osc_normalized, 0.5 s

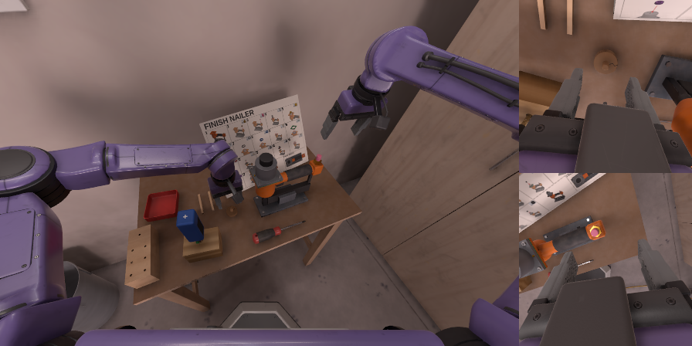R 553 -228 313, 25 5 -97, 19 -98 0, 84. L 467 104 84, 0 0 -100, 36 -93 0, 60. Base. Head 0 49. Camera 128 0 623, 66 0 -76, 0 -100 0

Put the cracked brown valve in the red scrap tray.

[0.000, 0.000, 0.000, 0.000, 0.000, 0.000, -0.79, 0.002, -0.001, -0.209, 0.000, 0.000, 0.000, -0.28, 0.000, 0.000, 0.000, 0.000, 0.000]
